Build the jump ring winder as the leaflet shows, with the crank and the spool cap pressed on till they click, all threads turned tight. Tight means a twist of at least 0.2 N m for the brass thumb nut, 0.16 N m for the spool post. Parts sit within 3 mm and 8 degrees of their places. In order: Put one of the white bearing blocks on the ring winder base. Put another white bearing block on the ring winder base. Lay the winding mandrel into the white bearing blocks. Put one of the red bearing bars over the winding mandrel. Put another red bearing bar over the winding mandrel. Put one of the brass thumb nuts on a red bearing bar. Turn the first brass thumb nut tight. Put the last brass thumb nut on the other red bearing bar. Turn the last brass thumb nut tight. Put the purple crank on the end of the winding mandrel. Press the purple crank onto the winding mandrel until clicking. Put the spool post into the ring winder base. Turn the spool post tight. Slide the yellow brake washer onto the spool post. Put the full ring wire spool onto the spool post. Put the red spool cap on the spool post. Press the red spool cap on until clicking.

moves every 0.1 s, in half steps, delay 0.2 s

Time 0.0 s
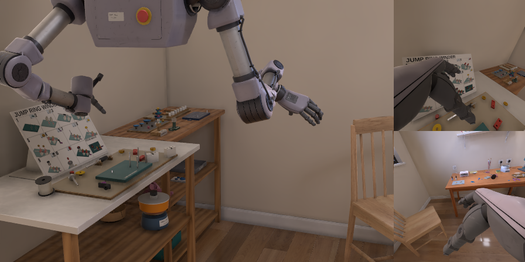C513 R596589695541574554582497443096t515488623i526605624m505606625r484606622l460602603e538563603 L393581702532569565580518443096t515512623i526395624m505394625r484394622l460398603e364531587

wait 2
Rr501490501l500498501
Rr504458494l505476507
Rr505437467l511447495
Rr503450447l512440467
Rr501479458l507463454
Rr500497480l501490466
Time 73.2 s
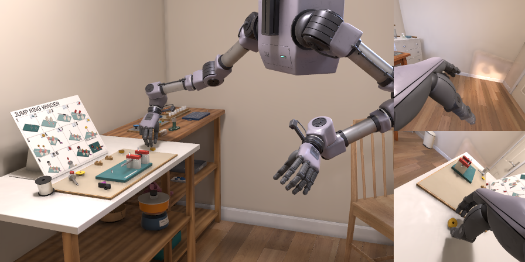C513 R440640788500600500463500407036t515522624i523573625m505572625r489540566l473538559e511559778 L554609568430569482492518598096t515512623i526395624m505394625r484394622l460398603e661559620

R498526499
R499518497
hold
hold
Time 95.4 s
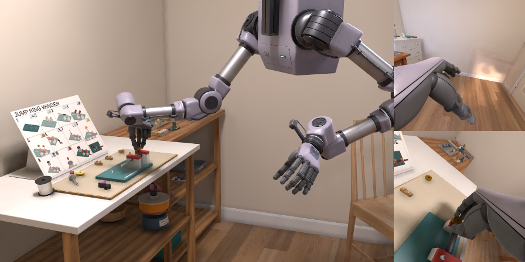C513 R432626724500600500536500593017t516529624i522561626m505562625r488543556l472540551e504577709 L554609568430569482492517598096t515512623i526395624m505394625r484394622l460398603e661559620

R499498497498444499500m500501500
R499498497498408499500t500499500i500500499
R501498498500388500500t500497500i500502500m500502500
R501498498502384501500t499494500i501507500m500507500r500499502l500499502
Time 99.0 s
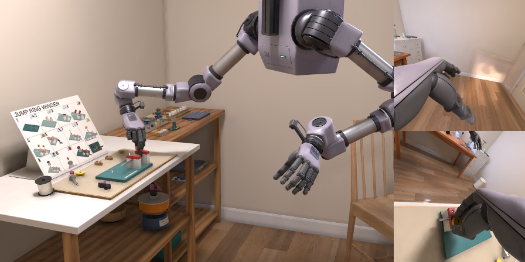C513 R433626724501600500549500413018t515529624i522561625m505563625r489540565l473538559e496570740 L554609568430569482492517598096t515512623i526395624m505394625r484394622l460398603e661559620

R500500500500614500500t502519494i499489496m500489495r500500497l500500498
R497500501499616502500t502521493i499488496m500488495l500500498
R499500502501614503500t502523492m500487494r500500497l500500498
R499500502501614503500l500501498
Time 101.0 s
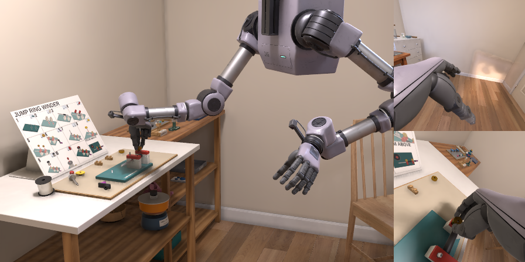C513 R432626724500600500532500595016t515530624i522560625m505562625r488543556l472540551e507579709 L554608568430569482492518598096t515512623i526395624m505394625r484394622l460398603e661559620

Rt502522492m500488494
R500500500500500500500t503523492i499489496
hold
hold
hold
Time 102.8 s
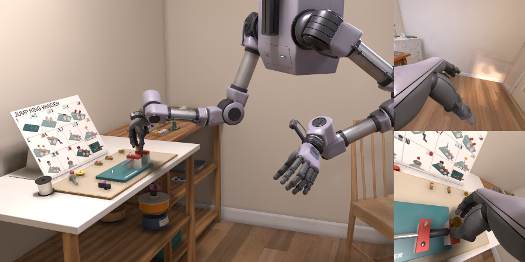C513 R432625724501600500433501574033t515522624i523571625m505570625r488542560l473538555e526590717 L554609568430569482492517598096t515512623i526395624m505394625r484394622l460398603e661559620

R500500500497384501500t500501500i500499500r500499504l500500502
R500500500497382501500
R500498500497384501500
R500498500496384500500
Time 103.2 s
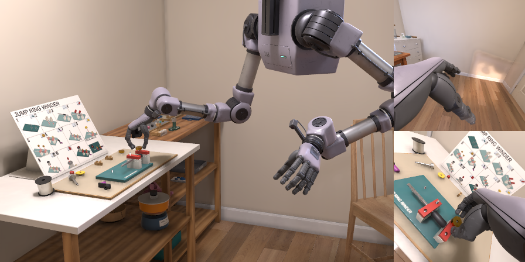C513 R433626724501600501400501501032t515523624i523570625m505570625r489540566l473538559e535592735 L554609568430569482492517598096t515512623i526395624m505394625r484394622l460398603e661559620

R502498501497384498500
R501498503497384498500
R499498502496386500500
R499498502497384498500
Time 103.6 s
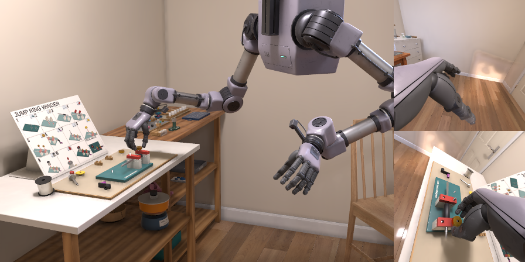C513 R433626724501600502431502428031t515524624i523570625m505570625r489540566l473538559e529585755 L554609568430569482492517598096t515512623i526395624m505394625r484394622l460398603e661559620

R499496502497386498500
R498496499497384498500
R499500502499382497500
R500502500499390497500
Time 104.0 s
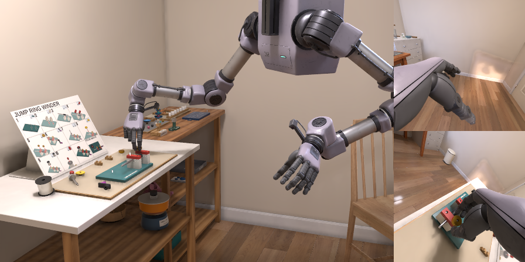C513 R433626724500600501505501400031t515524624i523570625m505570625r489540566l473538559e511577753 L554609568430569482492518598096t515512623i526395624m505394625r484394622l460398603e661559620

R501500498499428497500
R501498498500470496500
R503498502
R501498498501500498500
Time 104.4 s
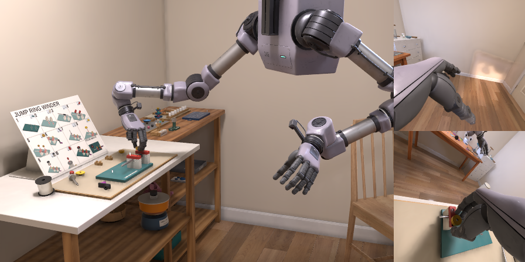C513 R433626724499600499562500422031t515524624i523570625m505570625r489540566l473538559e494568737 L554608568430569482492518598096t515512623i526395624m505394625r484394622l460398603e661559620

hold
Rt500501500i500498500m500498500
R501500498500502500500t500505500i500495500m500495500
R501498498500504500500i500495500m500495500
R501500498500506500500t500504500i499495500m500495500
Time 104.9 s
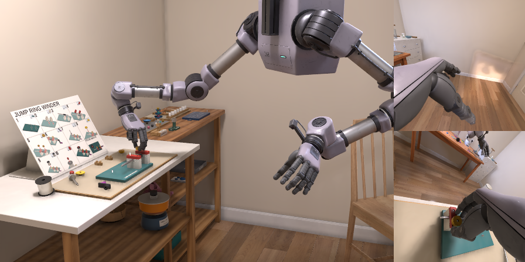C513 R433626724501600500563500422031t515524624i522569625m505570625r489540566l473538559e493568736 L554609568430569482492518598096t515512623i526395624m505394625r484394622l460398603e661559620

Rt500499500i499495500m500495500
R501500498500504500500i499495500m500495500
R500500500500506500500i500499500m500495500
R502500501500514500500m500494500
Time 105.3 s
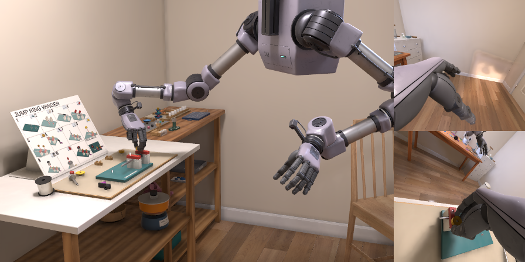C513 R433626724501600500560500420022t515527625i522563626m505563625r489540566l473538559e494568737 L554609568430569482492517598096t515512623i526395624m505394625r484394622l460398603e661559620

R499500502500526500500t501505499i500496499m500498499
R499502502500560500500t502516496i499491497m500494496r500500498l500500498
R499502502502592501500t503525493i499487496m500490494r500500497
R502500501500608500500t503526491i499486495m500488494l500500497
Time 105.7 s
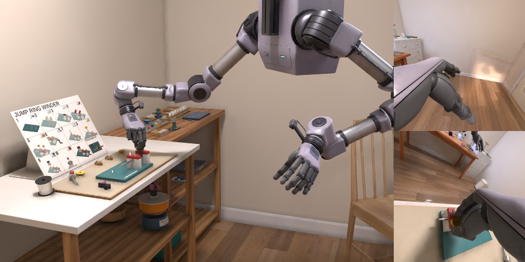C513 R433626723501600500552500415021t514525624i522562626m505560626r489540566l473538559e496570739 L554608568430569482492518598096t515512623i526395624m505394625r484394622l460398603e661559620

R502500501500612500500t503525492r500500497
R503500499499614502500i499486495r500500497l500500498
R503500499499616502500t504524492l500500498
R501500498499616502500r500500497l500500498
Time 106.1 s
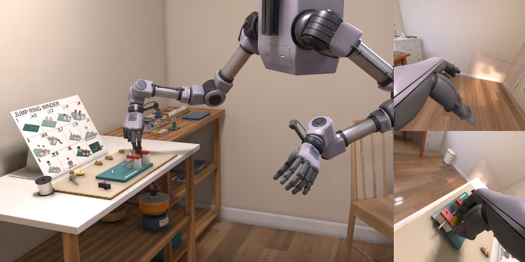C513 R433626724501600501484501401017t514528624i522561625m505559625r489540563l473538556e513578754 L554609568430569482492517598096t515512623i526395624m505394625r484394622l460398603e661559620

R502500497499614502500
R502500497501616503500t505524492r500501497l500501498
R500500496502614501500
R499500497502616501500
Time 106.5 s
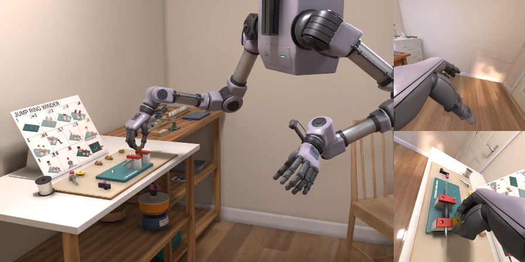C513 R433626724501600500417501444017t513528624i522561625m505559625r489540559l473538554e530586754 L554609569430569482492517598096t515512623i526395624m505394625r484394622l460398603e661559620

R499500497502614501500r500501499l500501499
R500500496503614499500
R499500494503616499500
R498500496503616499500r500501499l500501499
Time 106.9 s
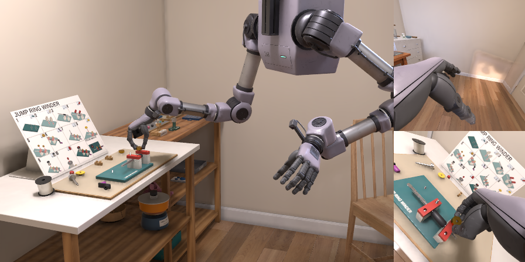C513 R433626724501600499402501521017t514528624i522561625m505559625r488542557l473539552e535592734 L554609568430569482492518598096t515512623i526395624m505394625r484394622l460398603e661559620

R498500496503614499500
R496500495503614499500
R496500495503614499500
R496500495503614499500
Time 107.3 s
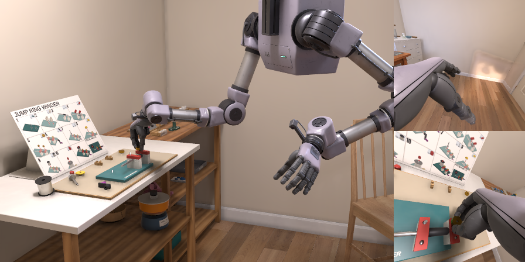C513 R433626724501600499448501585017t514528624i522561625m505559625r488543556l472540551e525590716 L554609568430569482492518598096t515512623i526395624m505394625r484394622l460398603e661559620

R495498497503608499500
R497498498503572499500
R497498498500530500500t507524492
hold
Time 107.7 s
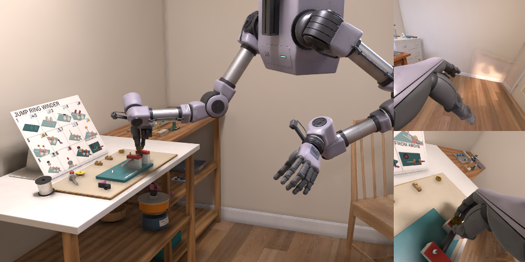C513 R433626724501600500523500597017t513528624i522561625m505560625r488543556l472540551e508580709 L554609568430569482492518598096t515512623i526395624m505394625r484394622l460398603e661559620

hold
R495498497500498500500t503518494i499489496m500492496
R495500497500496500500t500506499i500496499m500497499
R495500497500490500500t499500500i500499500m500501500
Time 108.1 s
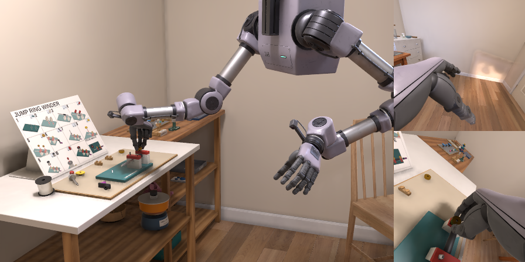C513 R433626724501600500536500593017t516528624i522561626m505559625r488543556l472540551e504577709 L554609568430569482492517598096t515512623i526395624m505394625r484394622l460398603e661559620

R494498498500478500500t499499500i500500499
R495498497499442502500t500499500i500500499m500501500
R495496497499406502500t500499500i500500499
R498496496500388500500t500497500i500502500m500501499
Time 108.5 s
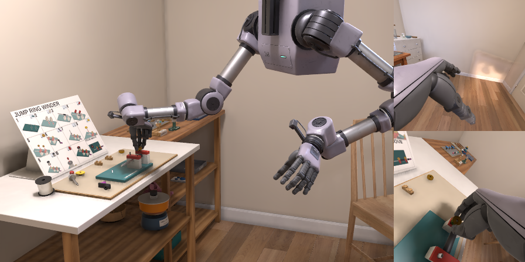C513 R433626724501600500529499596020t515527624i522563626m505561626r488543556l472540551e506578709 L554609568430569482492517598096t515512623i526395624m505394625r484394622l460398603e661559620

R496496495500386500500t500494500i501507500m500507499r500499503l500499502
R498498496499384502500t500496500i501508500m500508499r500499505l501498505
R501500498499384502500t500499500i500504500m500507499r500499505l501498506
R502502501500386500500t500501500m500502500r500499505l500499505
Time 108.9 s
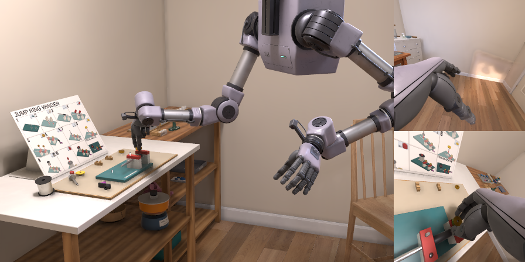C513 R432626723501600500458500591027t515524624i522566625m505566626r488543556l472540551e522588714 L554609568430569482492517598096t515512623i526395624m505394625r484394622l460398603e661559620

R502502501500384500500m500499500r500499505l500500503
R500500500499384502500t500501500i500499500r500499504l500500502
R503500499497384501500
R502500501498386499500r500499501
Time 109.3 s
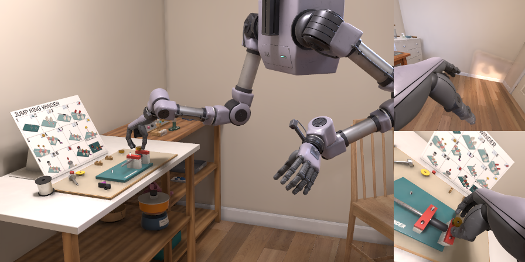C513 R432626723501600501405500531033t515523624i523571625m505571625r489541563l473538558e534592729 L554608568430569482492517598096t515512623i526395624m505394625r484394622l460398603e661559620

R502500501498386499500
R502500501498386499500
R501502503498386496500
R501500503498384496500
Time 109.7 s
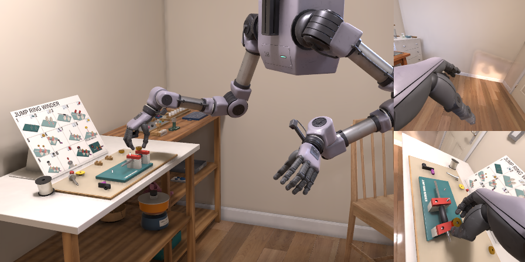C513 R432626723499600501413500451032t515524624i523570625m505570625r489540566l473538559e532587751 L554609568430569482492517598096t515512623i526395624m505394625r484394622l460398603e661559620

R501498503498384496500
R501498503499384497500
R501500503499384497500
R499502502499382497500
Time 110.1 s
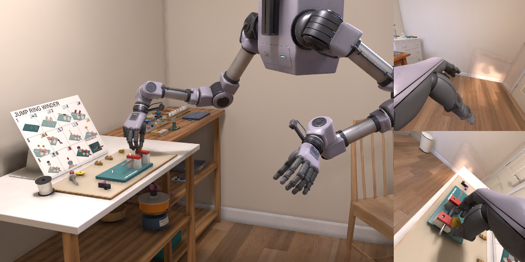C513 R433626723499600501475501403032t515524624i523570625m505570625r489540566l473538559e516579756 L554609568430569482492517598096t515512623i526395624m505394625r484394622l460398603e661559620

R502502501500390496500
R504500498500428496500
R504498498
R503500502502494497500
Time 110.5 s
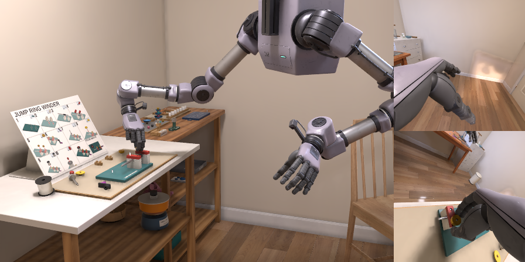C513 R432626724498600500551501414031t515524624i523570625m505570625r489540566l473538559e496570740 L554608568430569482492518598096t515512623i526395624m505394625r484394622l460398603e661559620

R502498501
hold
hold
hold
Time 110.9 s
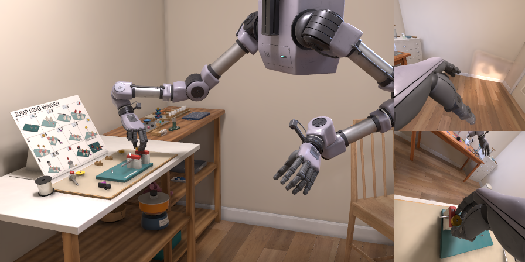C513 R433626723499600500563500422031t515524624i523570625m505570625r489540566l473538559e493568736 L554609568430569482492518598096t515512623i526395624m505394625r484394622l460398603e661559620

R500500500
R502500501498502499500t500503500i500496500m500497500
R503502502498504499500t500505500i500495500m500496500
R505502503i500495500m500496500
R503500502500504500500t500504500i500495500m500496500
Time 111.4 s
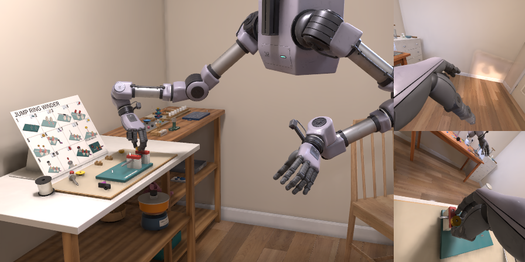C513 R433626723500600500562500422030t515524624i522569625m505569625r489540566l473538559e493568736 L554608568430569482492518598096t515512623i526395624m505394625r484394622l460398603e661559620

R502500501500506500500t500499500i500495500m500496500
R500502500500506500500i500495500m500496501
R500500500500508500500i499494500m500496501
R500500500500516500500i500500499m500495500
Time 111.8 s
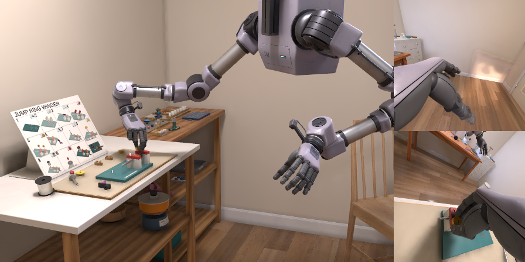C513 R433626724500600500560500420021t515527625i522562625m505564625r489540566l473538559e494569737 L554609568430569482492517598096t515512623i526395624m505394625r484394622l460398603e661559620

R499500502500542500500t500503499i500498499m500498499
R497502501500578500500t501512497i499494498m500495497r500500499l500500499
R499500502500604500500t502521494i499488497m500490495r500500497l500500497
R500500500500612500500t503525492i499485495m500486494
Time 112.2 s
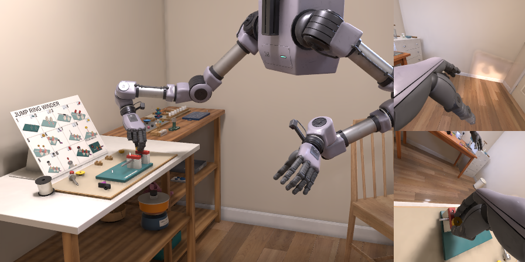C513 R433626724500600500548500412021t515526624i522561625m505562626r489540566l473538559e498571741 L554608568430569482492518598096t515512623i526395624m505394625r484394622l460398603e661559620

R500500500500616500500i499485494r500500497l500500498
R500500500499614502500r500500497l500500498
R499500502499614502500m500487494l500500498
R499500502501614503500r500500497l500500498
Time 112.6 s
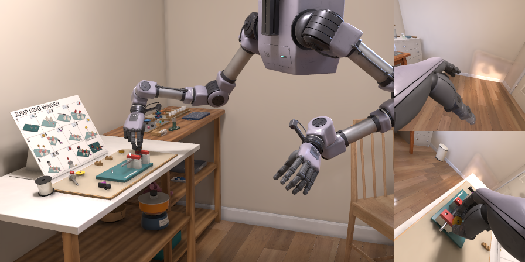C513 R433626723501600500473501404017t514529624i522559625m505561626r489540563l473538556e516579756 L554609568430569482492517598096t515512623i526395624m505394625r484394622l460398603e661559620

R499500502502616501500
R502500501502618501500i499486495r500501497l500501498
R501500503502614501500
R502500501502616501500
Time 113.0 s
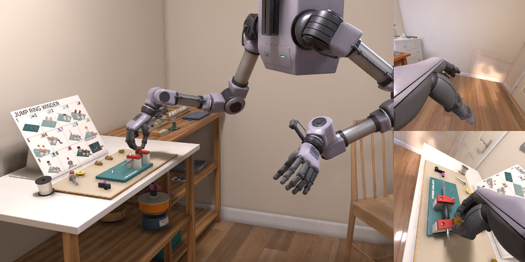C513 R433627723501600500412501453017t514529624i522559625m505561626r489540559l473538554e532587752 L554608568430569482492518598096t515512623i526395624m505394625r484394622l460398603e661559620

R502500501503614499500r500501499l500501499
R502500501503614499500
R502500501503614499500
R502500501503616499500r500502499l500501499
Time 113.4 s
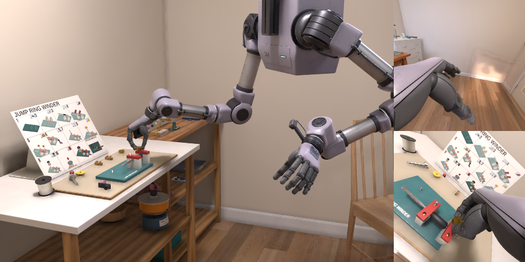C513 R433627724500600499405501531017t515529624i522560626m505561626r488541557l473539552e535592731 L554608568430569482492518598096t515512623i526395624m505394625r484394622l460398603e661559620

R502500501501618498500
R503500499501616498500
R503500499502616497500
R503500499502614497500
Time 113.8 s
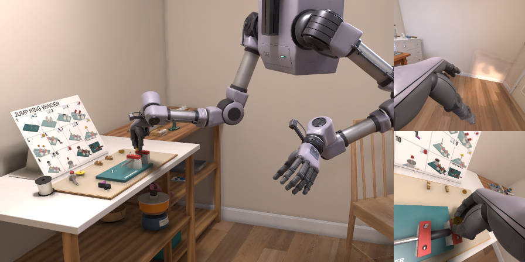C513 R432627724500600499456501590017t515529624i522560625m505561626r488543556l472540551e524589715 L554608568430569482492518598096t515512623i526395624m505394625r484394622l460398603e661559620

R503498499502592497500
R502498497501548498500
hold
hold
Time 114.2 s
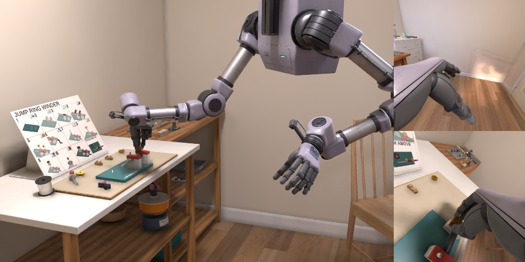C513 R433627724500600500530500595017t515529624i522560625m505561626r488543556l472540551e506579709 L554609568430569482492518598096t515512623i526395624m505394625r484394622l460398603e661559620

hold
Rt501512497i499492498m500493498
R501500498498496499500t500499500i500499500m500499500
R501500498500488500500i500501500m500501500
R502500497500476500500
